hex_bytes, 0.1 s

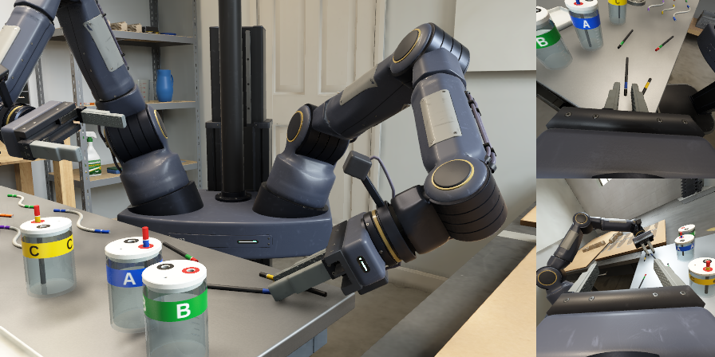R -253 75 706, 95 9 -30, -31 34 -89, 100. L 17 232 531, -84 50 19, 21 0 98, 20. Camera 1067, 0 19 98, 100 0 0

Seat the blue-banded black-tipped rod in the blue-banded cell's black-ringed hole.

8008008008008008000037FB802802800800800D29
